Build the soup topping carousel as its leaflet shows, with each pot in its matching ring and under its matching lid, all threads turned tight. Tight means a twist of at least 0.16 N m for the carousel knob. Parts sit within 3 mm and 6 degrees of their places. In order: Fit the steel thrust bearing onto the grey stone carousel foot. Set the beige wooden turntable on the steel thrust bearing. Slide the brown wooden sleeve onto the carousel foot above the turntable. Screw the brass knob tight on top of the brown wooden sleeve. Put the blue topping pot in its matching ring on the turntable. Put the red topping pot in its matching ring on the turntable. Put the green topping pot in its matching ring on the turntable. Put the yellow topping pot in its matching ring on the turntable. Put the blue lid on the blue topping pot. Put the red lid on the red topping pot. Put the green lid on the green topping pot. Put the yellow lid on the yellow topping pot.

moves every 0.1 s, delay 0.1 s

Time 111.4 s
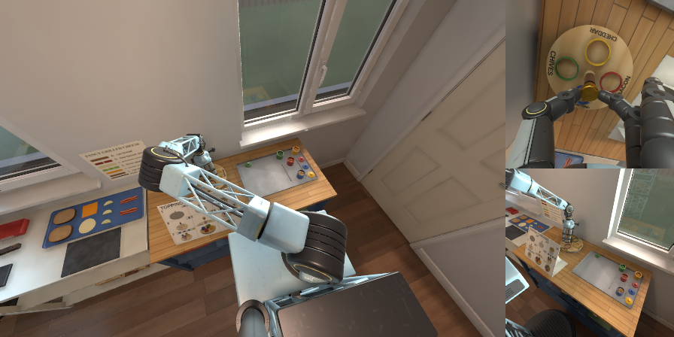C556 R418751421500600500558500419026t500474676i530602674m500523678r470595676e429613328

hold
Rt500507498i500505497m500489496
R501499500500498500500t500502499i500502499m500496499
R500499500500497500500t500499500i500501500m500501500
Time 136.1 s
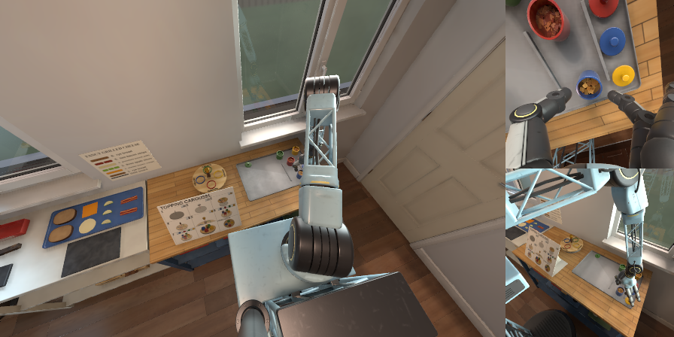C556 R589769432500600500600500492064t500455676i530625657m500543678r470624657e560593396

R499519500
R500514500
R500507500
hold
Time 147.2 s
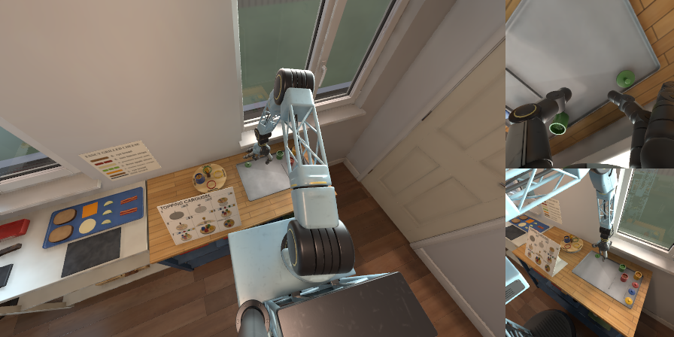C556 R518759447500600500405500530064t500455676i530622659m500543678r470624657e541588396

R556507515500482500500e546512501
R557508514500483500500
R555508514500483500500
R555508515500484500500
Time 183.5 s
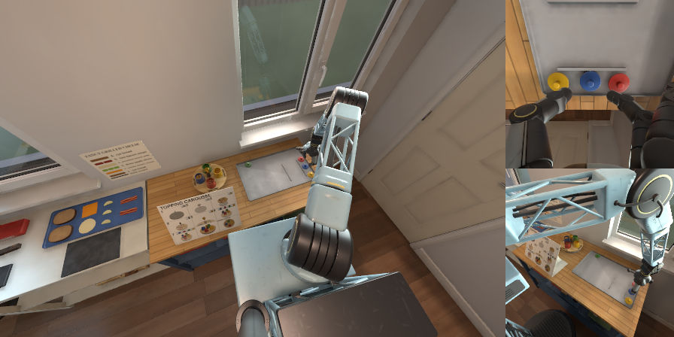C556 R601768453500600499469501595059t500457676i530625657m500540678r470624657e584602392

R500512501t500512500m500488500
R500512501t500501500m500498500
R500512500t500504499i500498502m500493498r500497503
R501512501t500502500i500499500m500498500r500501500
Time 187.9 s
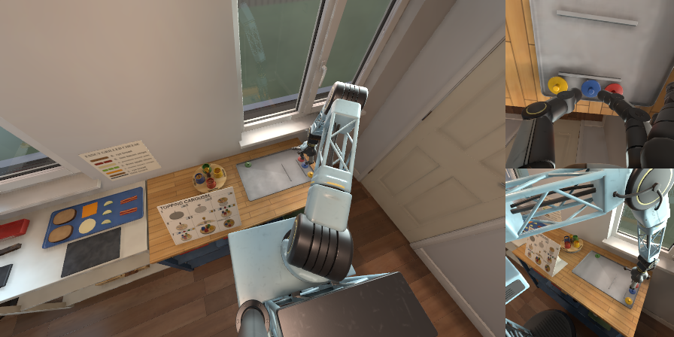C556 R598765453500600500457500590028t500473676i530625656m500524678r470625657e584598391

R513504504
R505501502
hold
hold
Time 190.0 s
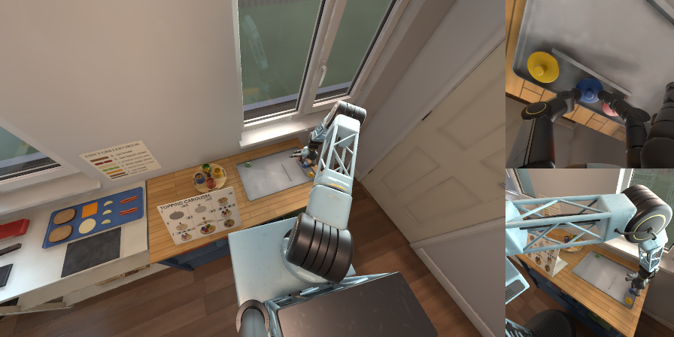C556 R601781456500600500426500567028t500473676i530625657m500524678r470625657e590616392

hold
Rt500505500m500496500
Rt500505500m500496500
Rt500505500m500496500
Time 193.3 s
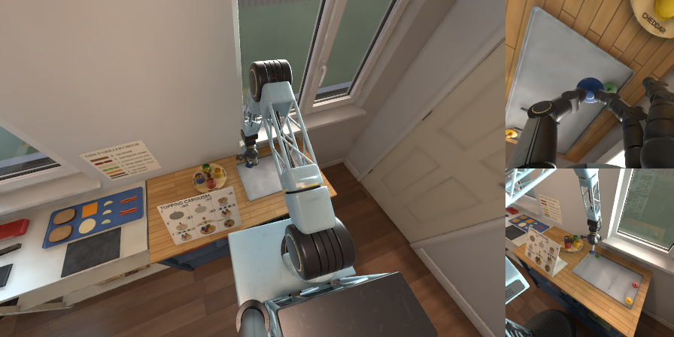C556 R487749433500600500425500566013t500481676i530598675m500518678r470597675e508575386

R445487489
R445487489
R445487490
R446486490
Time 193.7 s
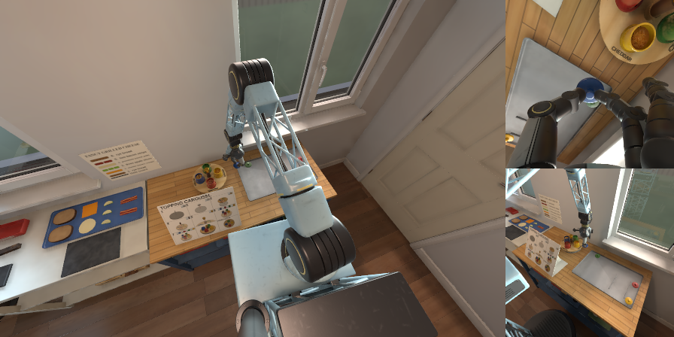C556 R468744429500600500424500565013t500481676i530598675m500518678r470597675e497573382

R446486490
R445486489
R445487489
R446487489501499501500
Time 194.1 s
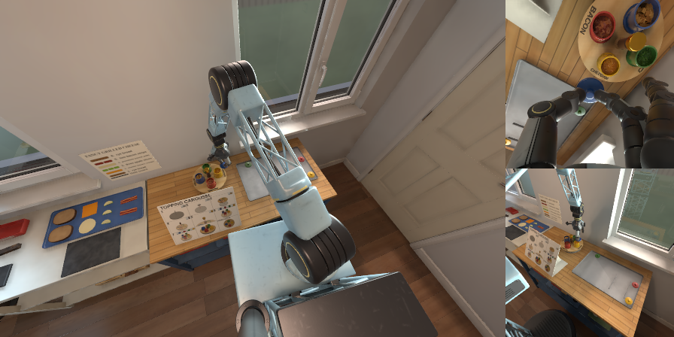C556 R443738424500600500424500565013t500481676i530598675m500518678r470597675e481572373

R446487490
R446488490
R445491489
R446500489
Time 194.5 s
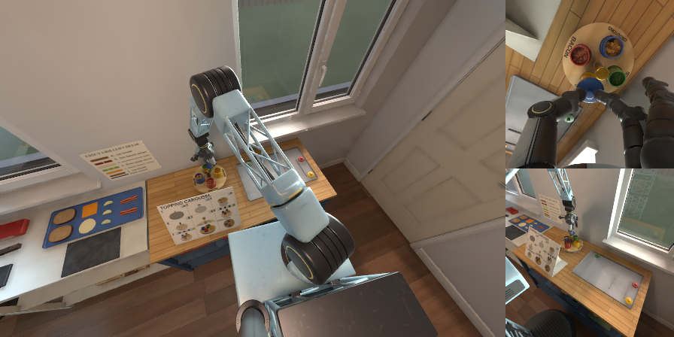C556 R424734420499600500424499565013t500481676i530598675m500518678r470597675e473573367

R449513490
R458528492
R471539495
R484541497
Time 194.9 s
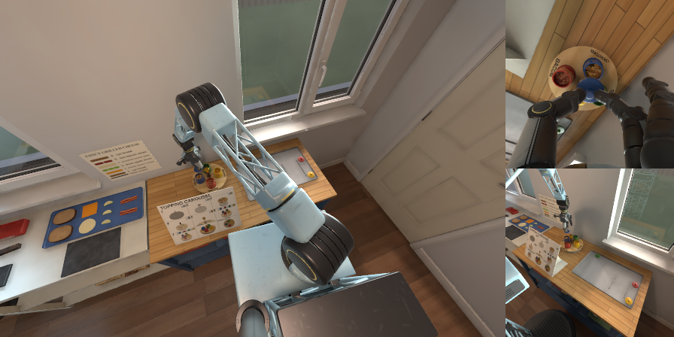C556 R404743416500600500424500565013t500481676i530598675m500518678r470597675e460587363

R494535499
R498522500
R500510501
hold
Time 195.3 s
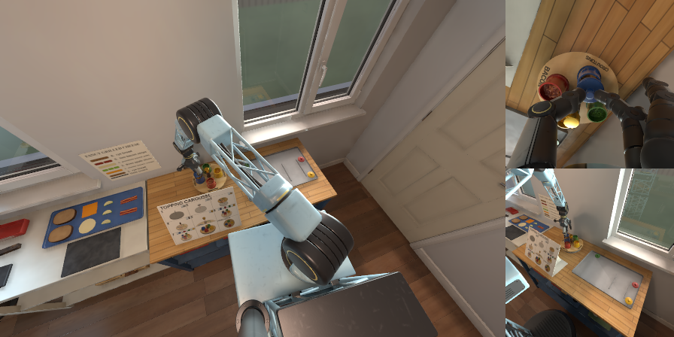C556 R402753415500600500424500565013t500481676i530598675m500518678r470597675e457595363

hold
hold
R501500500
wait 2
R501499500
hold
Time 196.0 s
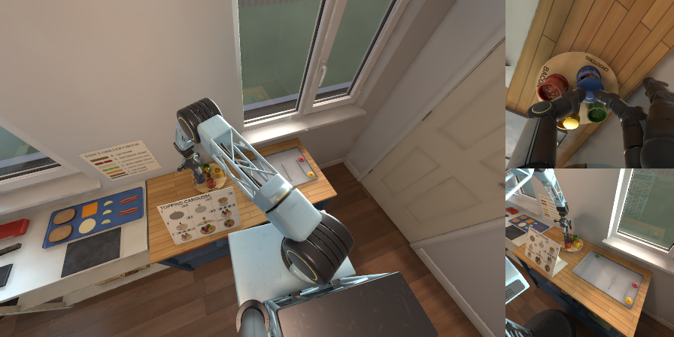C556 R402753415499600500424499565013t500481676i530598675m500518678r470597675e457595364

hold
hold
R500505500499500498500
R500510500498500496500
R500512499498500497500
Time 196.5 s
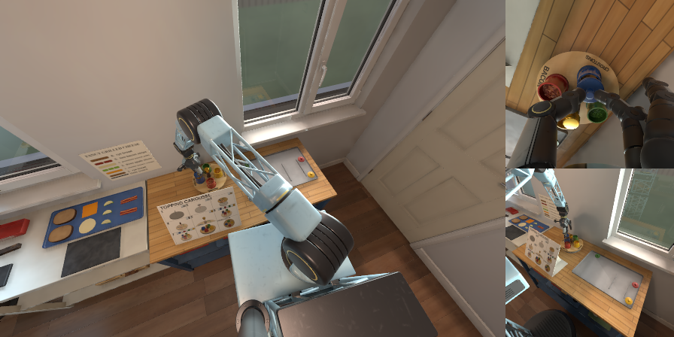C556 R402754415501600500424501565013t500481676i530598675m500518678r470597675e457596364

R500509500
R501505500
R501505500
R500506500
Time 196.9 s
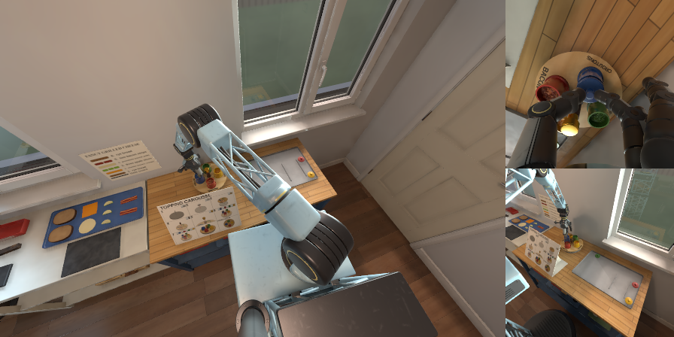C556 R402758415503600498424503565013t500481676i530598675m500518678r470597675e456601364

R500506500
hold
R501501500
hold
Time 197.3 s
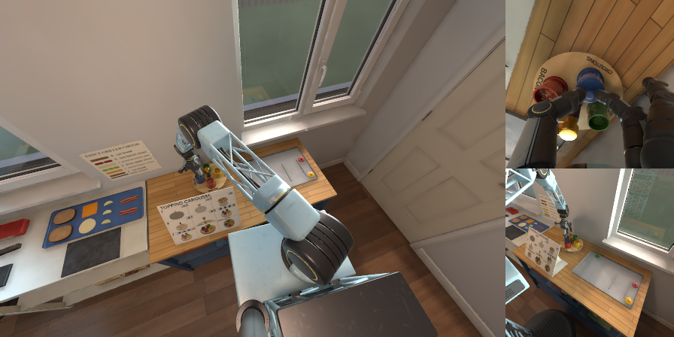C556 R402759415503600498424503565013t500481676i530598675m500517678r470597675e456603364

hold
R500500500500498500500t500504498m500494498
Rt500501499m500498499
Rt500499500m500501500
R501499500500501500500
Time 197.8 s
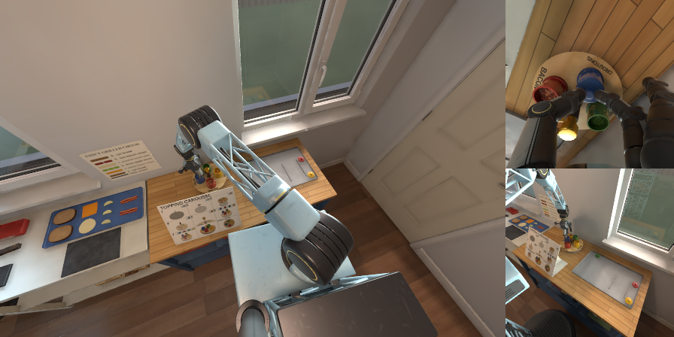C556 R402760415503600498423503563013t500481676i530598675m500518678r470597675e456603364

R501490500t500499500m500501500
R503478500500501500500t500499500m500501500
R507464502t500496500i500502499m500503500r500502499
R516457504t500494500i500514492m500506500r500514492e510461497
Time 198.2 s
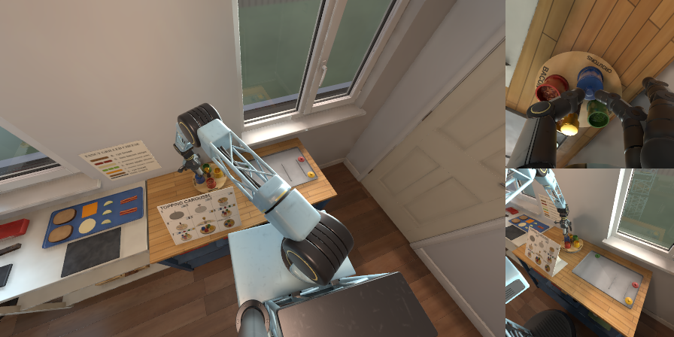C556 R403756415503600499423503564016t500480676i530598675m500519678r470597675e457599364

R529459509499501500500i500520488m500505500r500520488
R541467512t500496500i500519488r500519488
R550482514i500513491r500514490
R554494515i500508493r500509493
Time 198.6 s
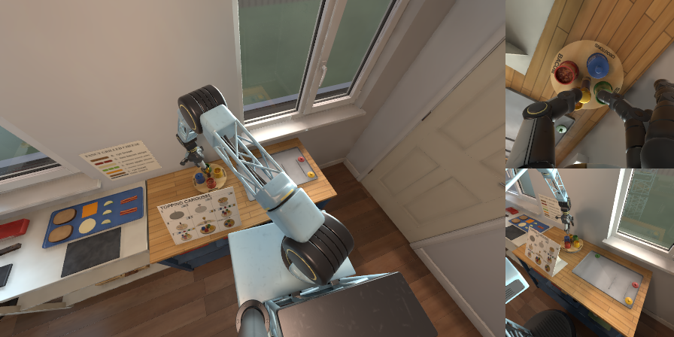C555 R413740419502600498424503565027t500474676i530615664m500524678r470615665e464583365

R555504515500501500500i500505496
R555507516i500502498
R556509515i500505496
R556509515r500501499
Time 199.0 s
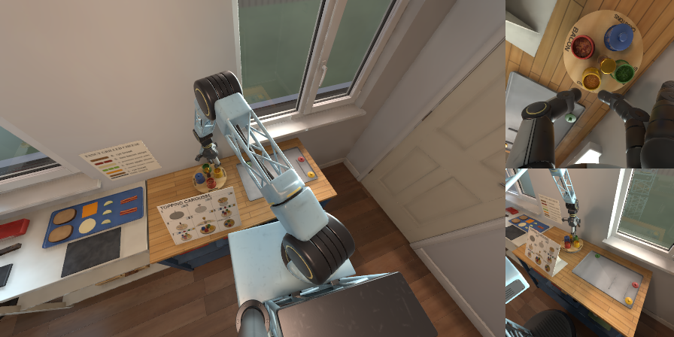C556 R435740425502600499424502566028t500473676i530622660m500525678r470623658e475577371

R555509515500501500500i500502498
R555508515
R556508515
R556508515500501500500
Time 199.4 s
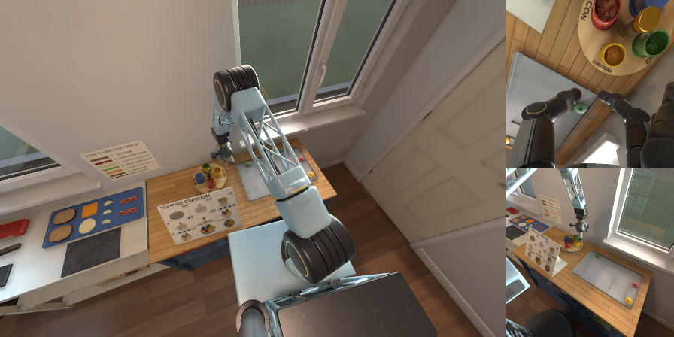C556 R457744431501600499425502566028t500473676i530625657m500525678r470624657e488576379

R555509515
R554509516500501500500
R555509515500501500500
R555509515
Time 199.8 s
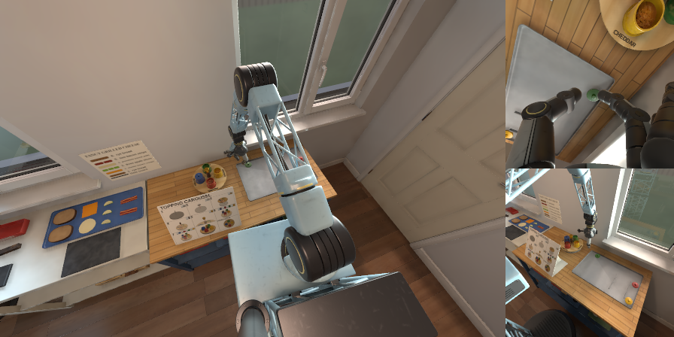C556 R479747438501600499426502567028t500473676i530624657m500525678r470624657e503578386

R556509515500501500500
R555509515
R555509515500501500500
R555508515501501500500
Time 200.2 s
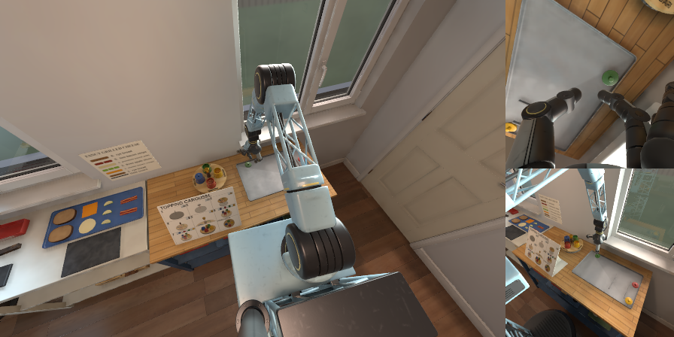C556 R501751444501600498426502568028t500473676i530624657m500525678r470624657e518580391

R556508515
R555509515500501500500
R555509515
R555508516500501500500
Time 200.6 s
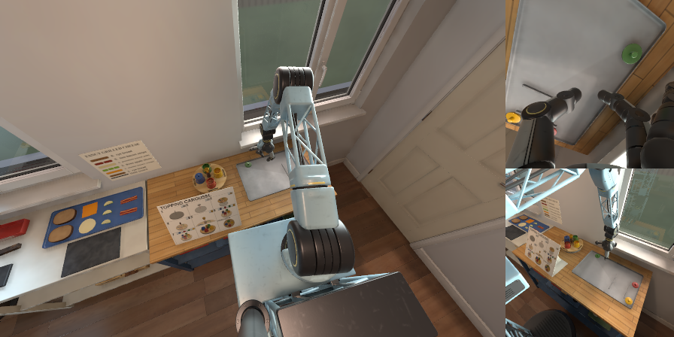C556 R526755451501600499427502569028t500473676i530624657m500525678r470624657e538586395

R555509515501501500500
R555509515501501500500
R555509515501501500500
R555509515
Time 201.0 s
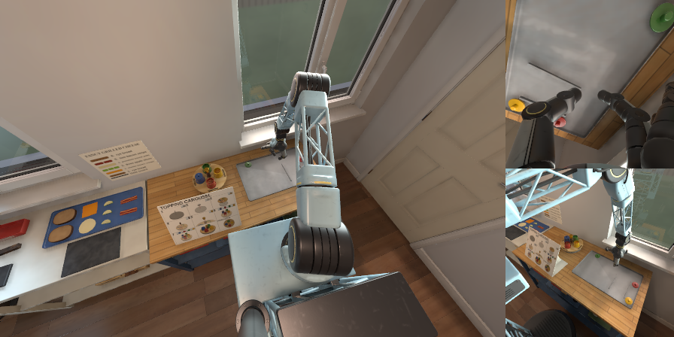C556 R546758457501600499428501569028t500473676i530624657m500525678r470624657e550590396

R555508515500501500500
R555508515500501500500
R555508516
R554509515501501500500
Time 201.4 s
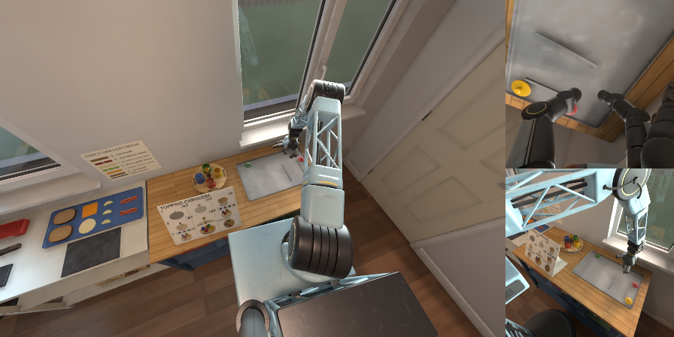C556 R568761464500600499429501570028t500473676i530624657m500525678r470624657e565598396

R552509514
R549508513
R541506511
R530504509
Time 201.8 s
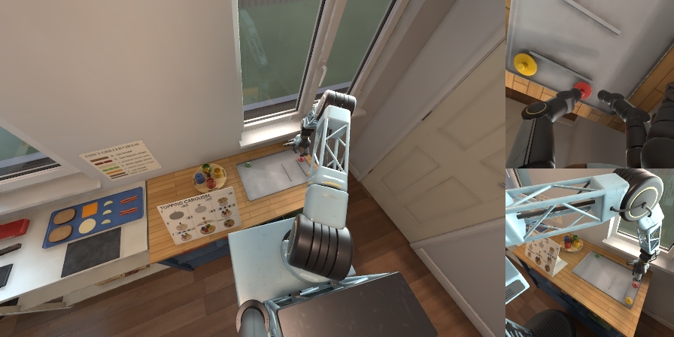C556 R591765470500600499429501571028t500473676i530624657m500525678r470624657e581610394

R515503504
R505501502
R500500500
hold
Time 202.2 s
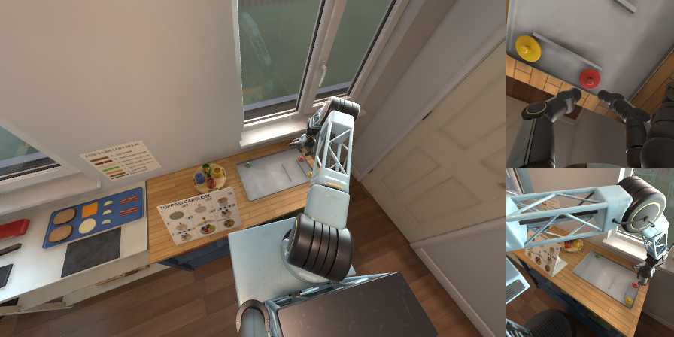C556 R597766472500600499430500571028t500473676i530624657m500525678r470624657e583613394

hold
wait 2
R499499500
hold
hold
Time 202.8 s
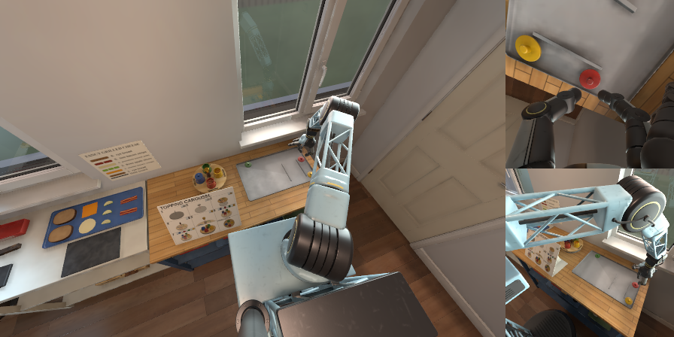C556 R597766472500600500430500571028t500473676i530624657m500525678r470624657e582613394

hold
R499510499
R499521499
R499530499
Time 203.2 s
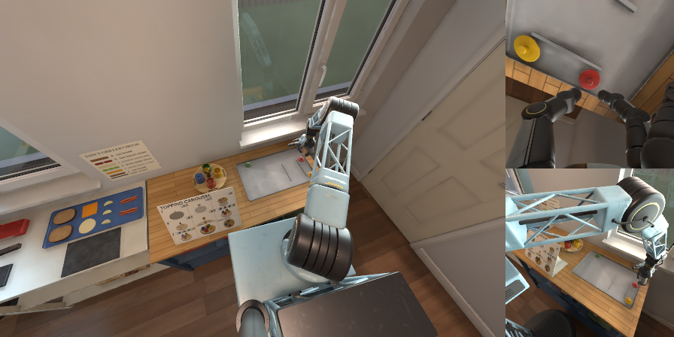C556 R596770472500600499430501571028t500473676i530624657m500525678r470624657e582616395

R499530500
R499525499
R500519499
R500510500
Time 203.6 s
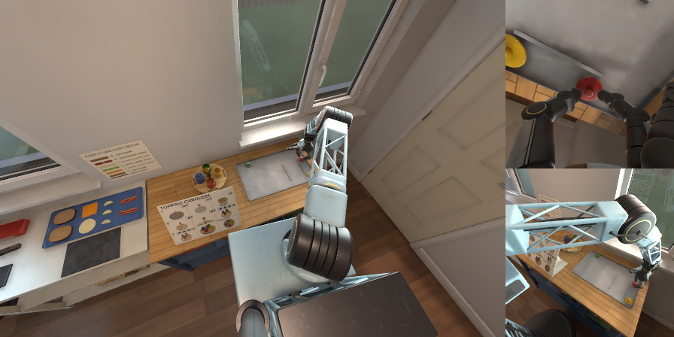C556 R596780472500600499430501571028t500473676i530624657m500525678r470624657e582626395

R500504500
hold
hold
Rt500504500m500498501
Rt500505500m500496501
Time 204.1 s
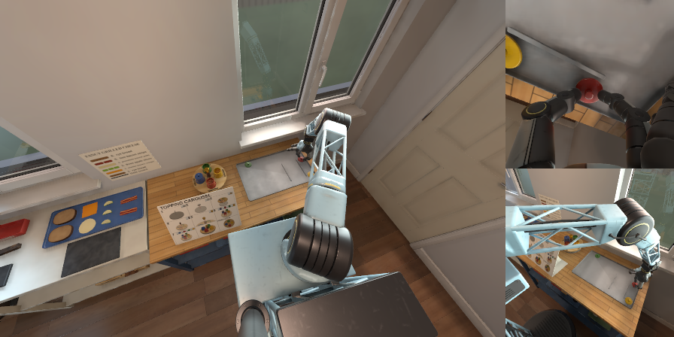C556 R596781472500600500430500571027t500474676i530624657m500524678r470624657e582627395

Rt500505500m500496500
Rt500505500m500494500
Rt500505500m500494500
Rt500501500m500495500
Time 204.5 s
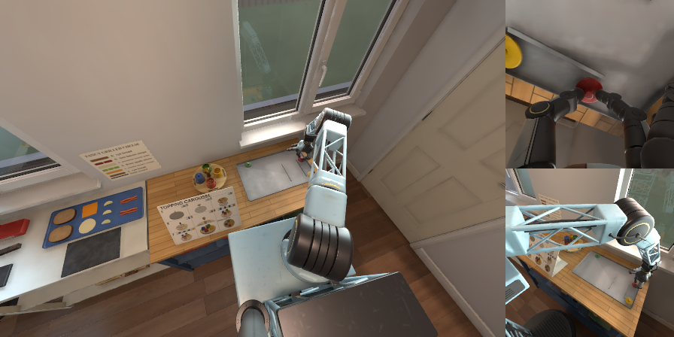C556 R596781472500600500430500571016t500479676i530624657m500518678r470624657e582627395

Rt500499500m500494500
Rt500503499m500497499
Rt500507498i500495504m500494497r500495504
Rt500508497i500493506m500493496r500493506
R500496500i500493506r500493506
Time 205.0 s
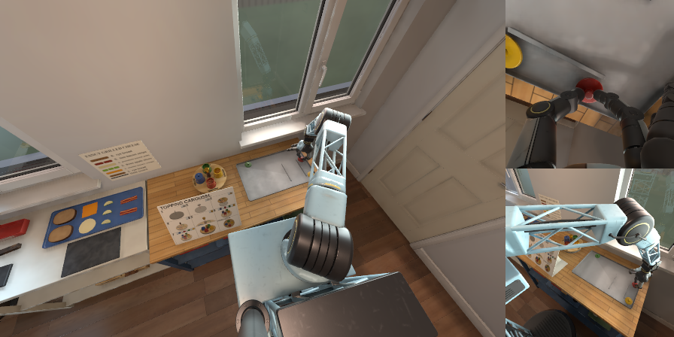C556 R596781472500600500430501571013t500480676i530621660m500516678r470621660e582627395

R500487500i500492506m500492497r500492506
R495477497t500506498i500492506r500492506
R486471492500498500500i500492506r500492506
R473474485500495500500i500492505r500492505
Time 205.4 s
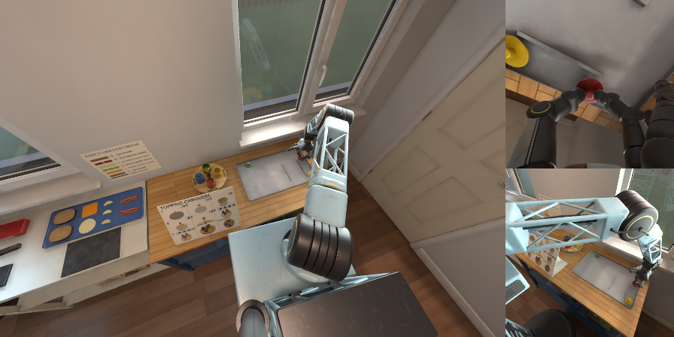C556 R595775471500600500429500571013t500480676i530613667m500516678r470613666e582622395

R461482478500493500500i500492505r500492505
R453490473499492501500
R451492472499492500500i500494503r500494503
R451492473500491500500
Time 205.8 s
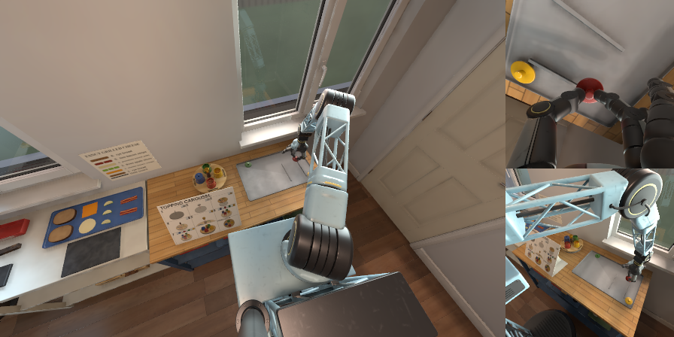C556 R579769462500600500423500563013t500480676i530604672m500516678r470604672e576606395

R451492472500491500500i500496502r500496502
R451492472499490501500i500496502r500496502
R451492472499490501500
R450493473499489500500
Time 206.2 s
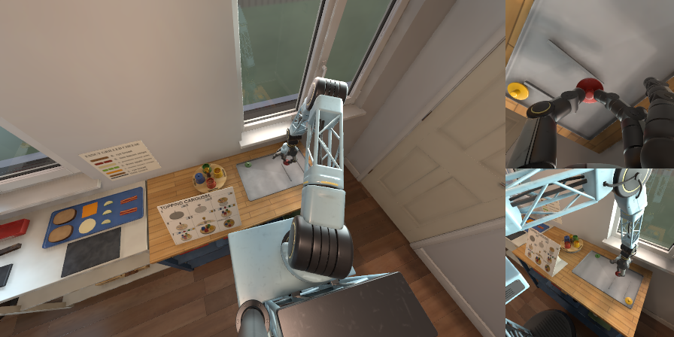C556 R557765449500600501414500551013t500480676i530598675m500516678r470598675e562592396

R450493473499489500500
R449492475499489500500
R450492475499489500500
R449492476500489500500
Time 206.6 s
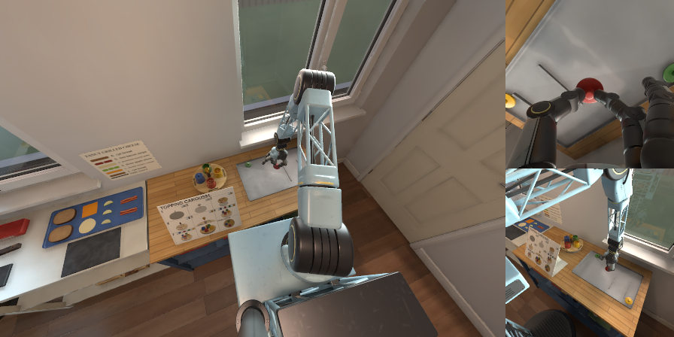C556 R540762439500600500408500539013t500480676i530598675m500516678r470598675e551587395

R448492476500488500500
R448492478499488500500
R448492480499488500500
R448492481500488501500
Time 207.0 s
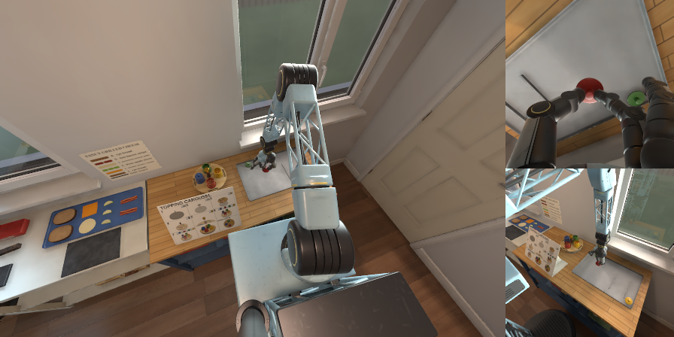C556 R519759430500600500403500523013t500480676i530598675m500516678r470598675e535581394

R447492481500488501500
R447492482499489500500
R446492483499489500500
R445492485500488500500
